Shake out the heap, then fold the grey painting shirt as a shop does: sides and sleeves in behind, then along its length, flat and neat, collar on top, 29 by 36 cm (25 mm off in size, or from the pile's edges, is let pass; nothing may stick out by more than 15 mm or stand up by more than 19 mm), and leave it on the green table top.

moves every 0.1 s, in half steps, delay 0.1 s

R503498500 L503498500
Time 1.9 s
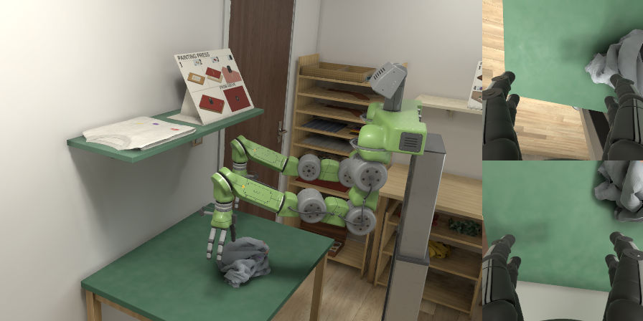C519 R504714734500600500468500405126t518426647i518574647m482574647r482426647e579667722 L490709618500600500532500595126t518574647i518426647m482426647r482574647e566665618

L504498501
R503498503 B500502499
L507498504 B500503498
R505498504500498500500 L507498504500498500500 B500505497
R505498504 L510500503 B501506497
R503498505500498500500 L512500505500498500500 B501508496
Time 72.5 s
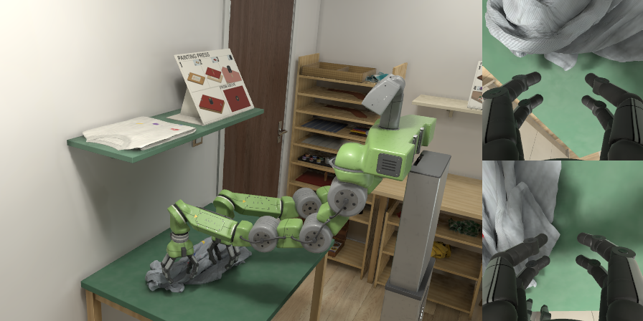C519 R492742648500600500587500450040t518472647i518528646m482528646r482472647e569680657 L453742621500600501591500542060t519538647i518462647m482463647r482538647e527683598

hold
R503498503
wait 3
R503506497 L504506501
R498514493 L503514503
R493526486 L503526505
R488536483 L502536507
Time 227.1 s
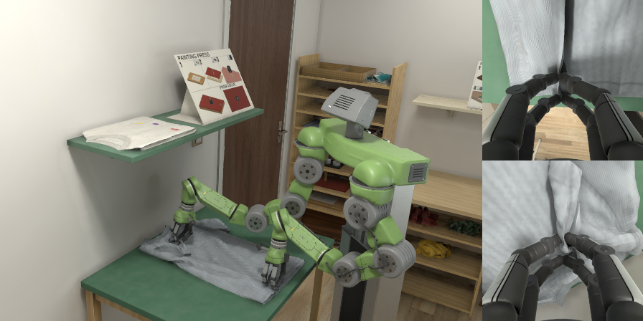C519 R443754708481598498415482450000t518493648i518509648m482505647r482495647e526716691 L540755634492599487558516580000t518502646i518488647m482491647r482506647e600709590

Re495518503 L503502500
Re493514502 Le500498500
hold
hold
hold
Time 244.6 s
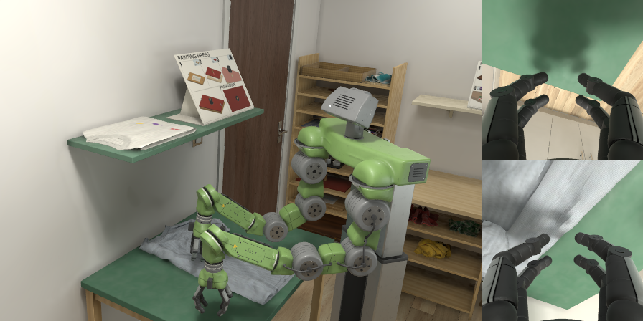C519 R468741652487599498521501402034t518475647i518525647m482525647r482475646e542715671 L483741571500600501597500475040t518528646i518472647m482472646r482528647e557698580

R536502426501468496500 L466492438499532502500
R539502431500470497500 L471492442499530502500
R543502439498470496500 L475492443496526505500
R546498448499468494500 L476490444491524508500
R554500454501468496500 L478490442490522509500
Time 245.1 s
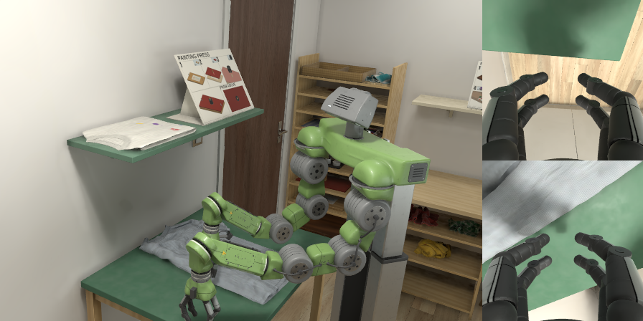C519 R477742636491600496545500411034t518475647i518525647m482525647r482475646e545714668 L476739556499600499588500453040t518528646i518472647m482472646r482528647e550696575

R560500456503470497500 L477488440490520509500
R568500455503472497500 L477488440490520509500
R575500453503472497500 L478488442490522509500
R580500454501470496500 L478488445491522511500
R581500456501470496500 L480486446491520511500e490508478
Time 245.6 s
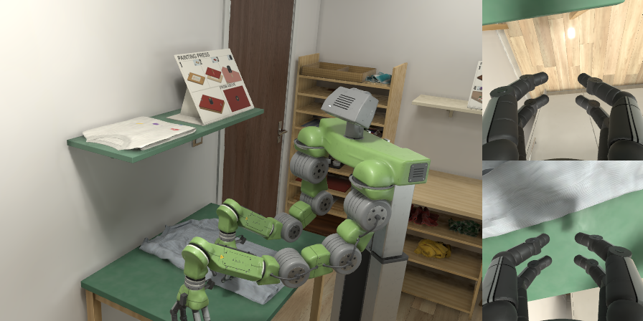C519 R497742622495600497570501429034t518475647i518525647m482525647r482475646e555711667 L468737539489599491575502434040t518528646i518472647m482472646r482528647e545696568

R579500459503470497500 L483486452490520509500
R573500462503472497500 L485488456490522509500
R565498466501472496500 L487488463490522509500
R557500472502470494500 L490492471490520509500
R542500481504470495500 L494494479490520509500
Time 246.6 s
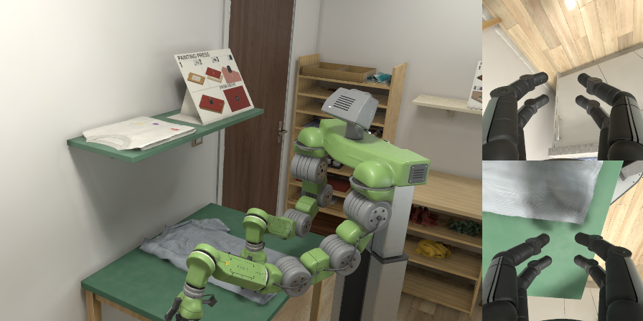C519 R518742611500600500592500462034t518475647i518525647m482525647r482475646e562707668 L463734525474595483554500416040t518528646i518472647m482472646r482528647e546700563

R502500501 L502498501
hold
B500500499
B500501494
B500503488
B500505481
B500506474
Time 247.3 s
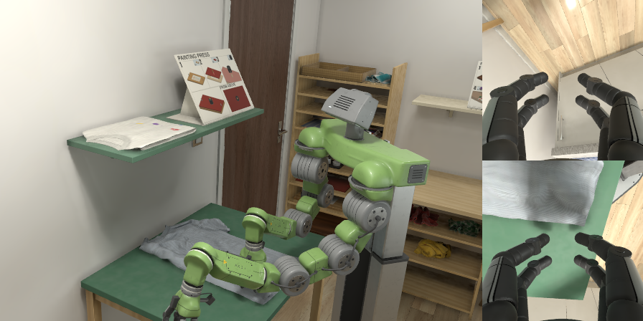C519 R518742613500600500591500459034t518475647i518525647m482525647r482475646e564707668 L460734529474595484551500414040t518528646i518472647m482472646r482528647e544700564

B500507467
B500508462
B500509456
B501510450
B501512444
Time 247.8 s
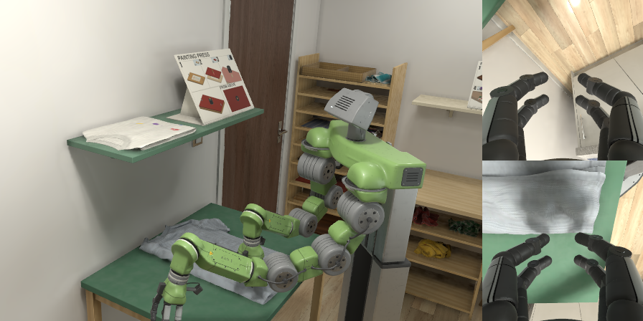C519 R516742622500600500584500446034t518475647i518525647m482525647r482475646e570707670 L446734548472595488538500407040t518528646i518472647m482472646r482528647e535700570

B501513440
B500514435
B501515431
B501516426
B501516423
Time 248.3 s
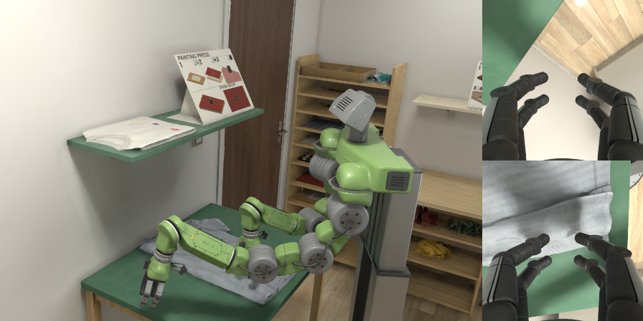C519 R516742637500600500568500427034t518475647i518525647m482525647r482475646e580707671 L430733582470595495514500401040t518528646i518472647m482472646r482528647e522700582

B501517420
B501517418
B501518416
B502518415
B502519413
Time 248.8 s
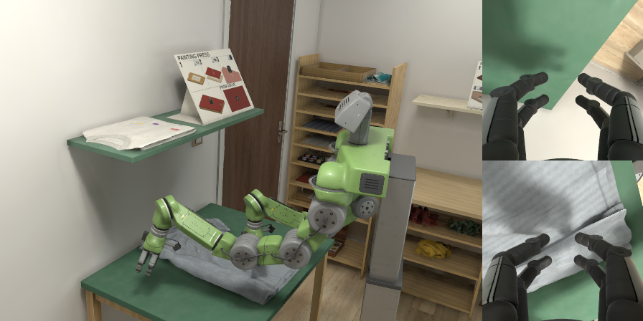C519 R520742654500600500546500411034t518475647i518525647m482525647r482475646e590707669 L423734624470595504487500401040t518528646i518472647m482472646r482528647e512700597

B501519412
B501518413
B501518414
B502518414
B501518416
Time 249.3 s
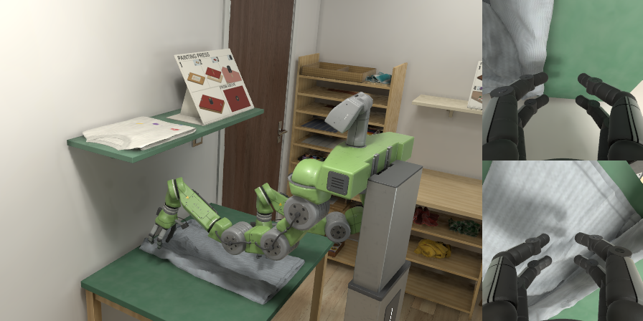C519 R532742672500600500512500401034t518475647i518525647m482525647r482475646e604707662 L431734678473595514453500412040t518528646i518472647m482472646r482528647e505700624

B501517418
B501517421
B501517423
B501516427
B501514431
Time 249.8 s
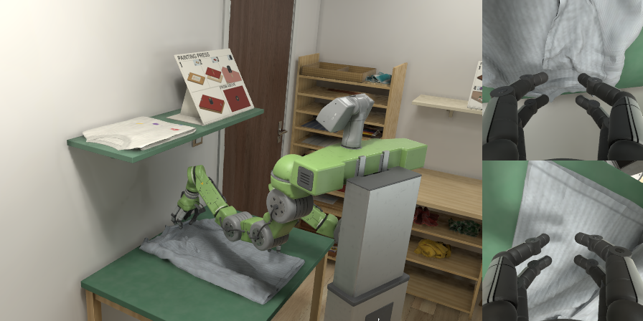C519 R546742683500600500483500401034t518475647i518525647m482525647r482475646e612707653 L451734718478595521430500429040t518528646i518472647m482472646r482528647e506700645

B501513436
B501513440
B500512445
B500511451
B500509457
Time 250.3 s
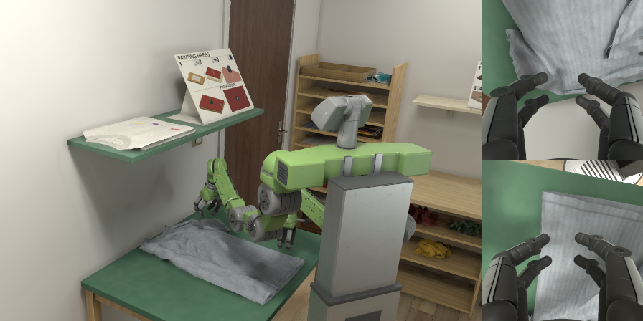C519 R559742689500600500463500407034t518475647i518525647m482525647r482475646e616707645 L472734743483595525416500445040t518528646i518472647m482472646r482528647e511700660

B501508463
B500507469
B500505475
B500504481
B500502488
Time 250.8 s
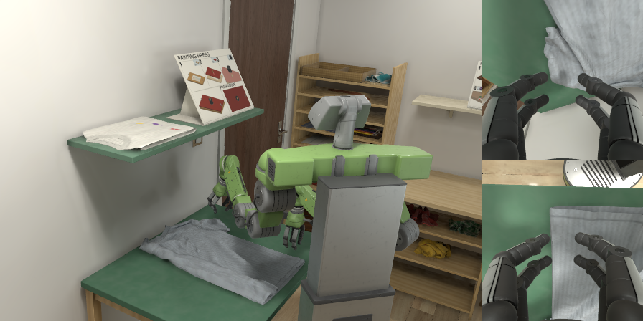C519 R565742690500600500453500412034t518475647i518525647m482525647r482475646e618707641 L485734754486595527411500455040t518528646i518472647m482472646r482528647e515700667

hold
hold
hold
hold
R503506497t500499500i500502500m500502500r500498500 L496506507500498500500t500498500i500503500m500502500r500497500
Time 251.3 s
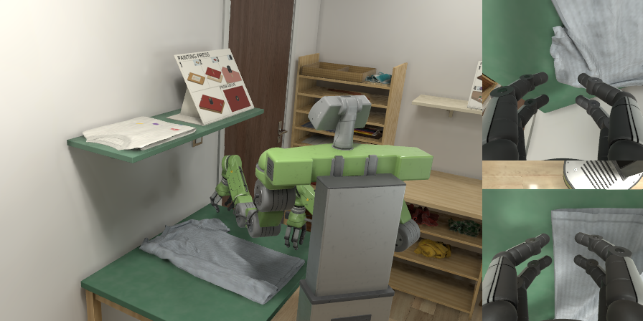C519 R566742690500600500452500412034t518475647i518525647m482525647r482475646e618707640 L487734755486595527410500455040t518528646i518472647m482472646r482528647e515700668

R502514494 L493516518500494500500t500492498i500512497m500511497r500488497
R504526493500502500500t500499500e508512491 L487530531500492500500t500497499i500504499m500504499r500496499
R506534490 L484542541502494501500t500501501i500498501m500499501r500502501
R507540488500502500500 L480548546502494501500
R506542490e512518489 L480548546503494500500t500502501i500496501
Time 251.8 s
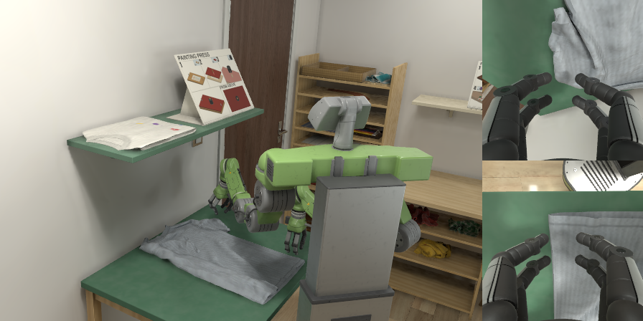C519 R567748689500600500451500413037t518474647i518527647m482526647r482474646e619710639 L483741762485595526413499451033t518525646i518476646m482476646r482524646e514698672

R505538491500502500500 L483546536503494500500
R504532493 L489542522502494501500
R501524496 L495534512502496501500
R501520496 L500530503
R501514498 L501526498
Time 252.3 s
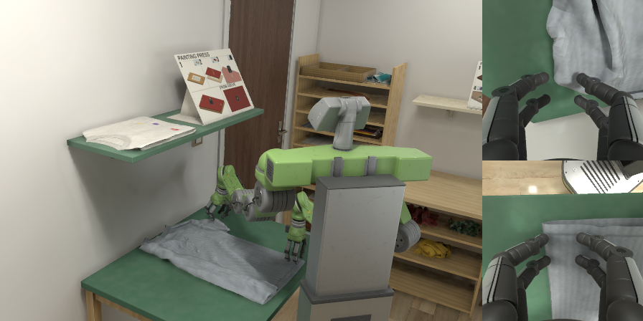C519 R567758687500600500450500413037t518474647i518527647m482527647r482473646e622715637 L480754770484595526415500447037t518526647i518473647m482474647r482526647e512692679

R501512498 L501522498
R501510498 L501516496
R501508498 L501512496
hold
hold
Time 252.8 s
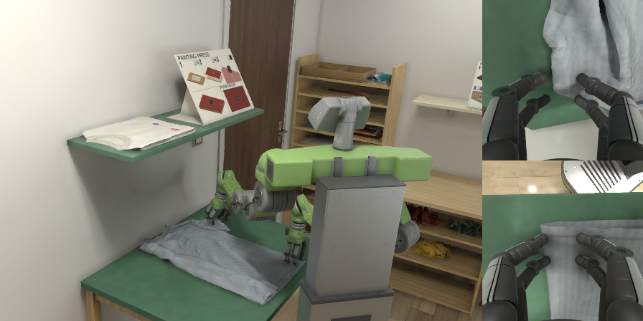C519 R567759687500600500450500413037t518474647i518526647m482526646r482473646e622717636 L480758769484595526415500447037t518526647i518473647m482474647r482526647e512692679

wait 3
L503498500
hold
R503504500500500500500
hold
hold
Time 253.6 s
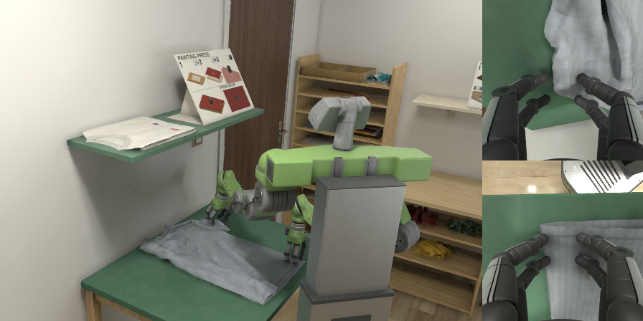C519 R567760687500600500450499413037t518474647i518527647m482526646r482474646e622717637 L480758770484595526415500447037t518526647i518473647m482474647r482526647e512692679

R501504498t500503500i500497500m500498500r500502500 Lt500497500i500503500m500503500r500497500
R501504496t500505500i500495500m500495500r500505500 L500498497t500495500i500505500m500505500r500494500
R499504494t500505500 Lt500495500i500505500m500505500
R498504493t500505500i500495500m500495500r500505500 L498498496t500494500i500505500m500505500r500494500
R498504493t500506500i500495500m500495500r500505500 L497500495t500494500i500505500m500505500r500494500
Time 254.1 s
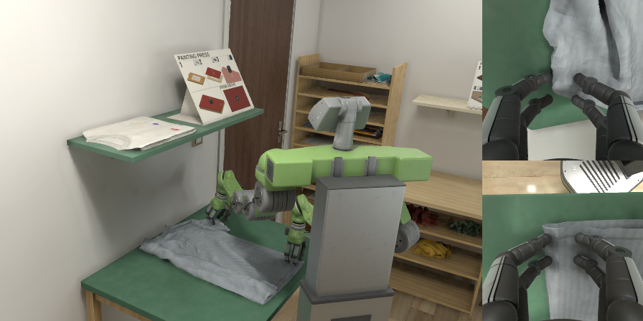C519 R567759687500600500450500413028t518479647i518523646m482522646r482477647e622717636 L480758769483595526415500447026t518521647i518479647m482479647r482520647e512692679

R499504492t500506500i500495500m500495500r500505500 L495500493t500494500i500505500m500505500r500494500
R498504490t500506500i500495500m500495500r500506500 L495498493t500494500i500505500m500505500r500494500
R498504490t500506500i500495500m500495500 L497498495t500494500i500505500m500505500r500494500
R498504490t500506499i500495500m500495500r500502499 L497498495t500494500i500505500m500505500r500494500
R499506489t500506499i500495500m500495500 Lt500494500i500505500m500505500r500494500
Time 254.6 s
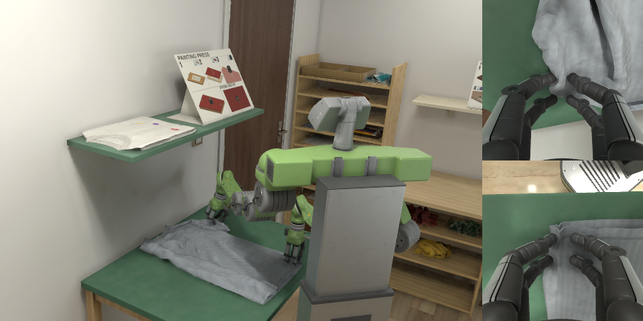C519 R566759685500600501450500413013t518488647i518517647m482516647r482477647e622717636 L478758768483595526415500447011t518512647i518485647m482487647r482511647e511693678

R498506490t500506500i500495500m500495500 L498498496t500494500i500506500m500506500r500494500
Ri500495500m500495500r500501500 Lt500493500i500506500m500506500r500494500
R502504494t500501499i500495500m500495500 L500500497t500493499i500506500m500506500r500494500
Rt500501499i500495500m500495500 Lt500492498i500507499m500506499r500494499
Ri500495500m500495500 Lt500497498i500509498m500507499
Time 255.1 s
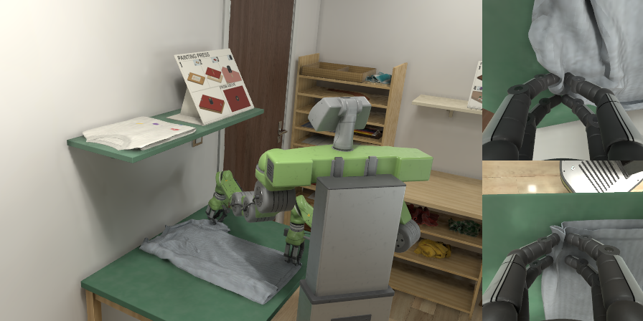C519 R565759685500600500451500413005t518489647i518510647m482509647r482477647e622717636 L478758768483595526415500447002t518507648i518489649m482492648r482505648e511694678

Ri500495500m500495500 Lt500496498i500506497m500504498
Ri500494500m500495500 Lt500484492i500522488m500520489r500479488
Ri500494500m500494500 Lt500473484i500537476m500535476r500464475
Rt500503499i500497499m500498499r500503499 Lt500466477i500546465m500543465r500456463
Rt500515493i500480490m500482490r500521493
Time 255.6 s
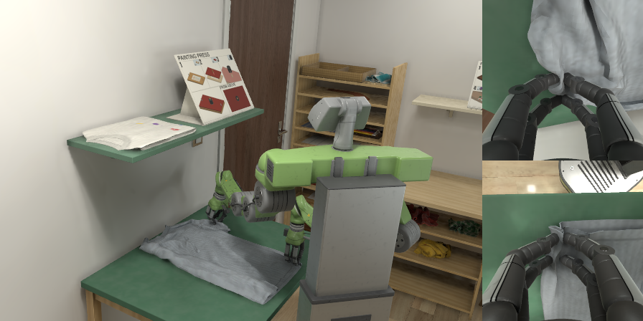C519 R565759684500600500450500413003t518489647i518508648m482503647r482477647e622717636 L478758768484595526415500447000t518506647i518490648m482494647r482504647e511693678

R503506500t500526485i500466476m500469477r500536482 Lm500542466r500457464
Rt500533478i500457466m500464469r500541474 Lm500542467r500457465
Rt500533479m500465470r500539475
Ri500458467m500466471r500539476
L503498500
R503500497 L503494500
R504494498 L504486501
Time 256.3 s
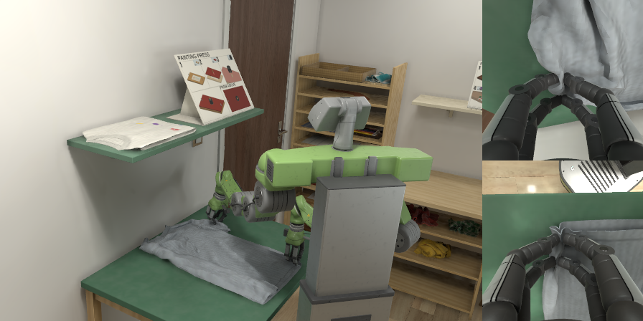C519 R565759684500600500451500413000t518490647i518507647m482498644r482484645e622717636 L478758768484595526415500447000t518506647i518490648m482494646r482503647e511693678

R504486498 L505478504
R504478498 L506472505
R504476498 L506474505
R506476499 L505478507
R504482498 L504484511502496501500
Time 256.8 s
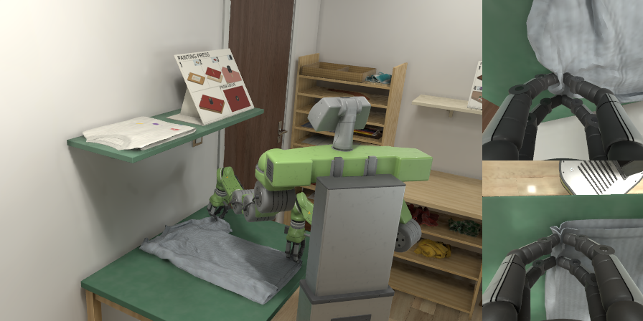C519 R566755684500600500450500413000t518490647i518507647m482498644r482484645e622714636 L479753770484595526415500447000t518505647i518490648m482494646r482503647e511691679

R503488500 L504490514502494501500
R503494500 L506492518502492501500
L506492521502492501500
L506494521503492503500e502440525
L506492515504494501500e502438523
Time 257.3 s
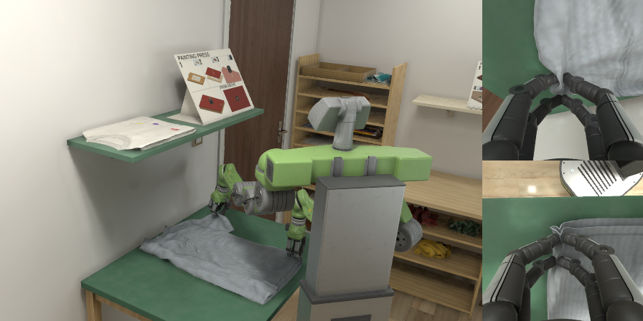C519 R567753685500600500450500413000t518490647i518507647m482498644r482484645e622713636 L480751775481595526418500442000t518505647i518490648m482494646r482503647e512680685

L504494508503494500500
L503494503502494501500e504476508
L504496498502496501500e503500503
Le501506498
hold
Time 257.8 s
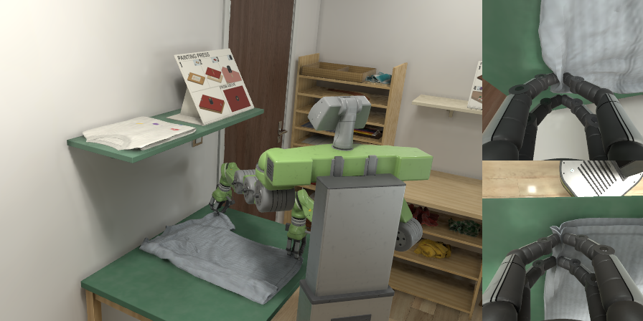C519 R567753685500600500450500413000t518490647i518507647m482498644r482484645e622713636 L480750778479594527421500438000t518505647i518490648m482494646r482503647e512674687

hold
L501496496
hold
R503500497
R504500498
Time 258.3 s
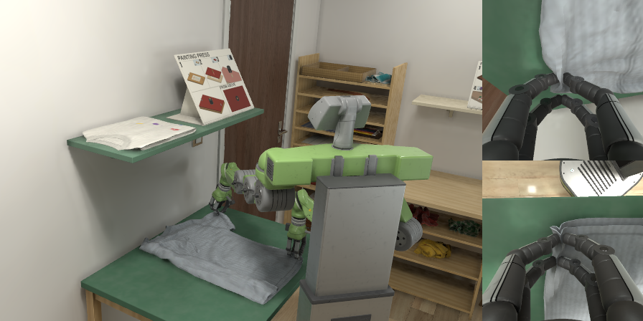C519 R567753685500600500450500413000t518490647i518507647m482498644r482484645e622713636 L480750778479594527421500438000t518505647i518490648m482494646r482503647e512674687

hold
hold
hold
R500498497501500498500 L499492492500494500500
R501496496 L495484491498490499500
R499494494504500498500 L491474482498488499500e498532490
